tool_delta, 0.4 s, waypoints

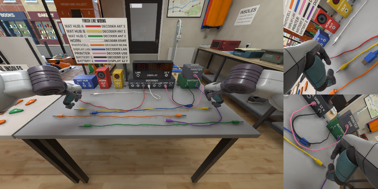R 413 341 440, 37 93 8, 0 -8 100, 6, tips 24 39 134, 26 77 135, 9 54 93. L -393 341 429, -38 92 7, 4 9 -99, 6, tips 24 -39 133, 27 -77 136, 9 -55 93. Base. Head 0 33. Camera 398, 0 55 84, 100 0 0

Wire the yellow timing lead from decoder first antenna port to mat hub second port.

R531499545499459499501t500500500i500500500m500500501 L536502545501461502501t500500500i500500500m500500500 B500500500
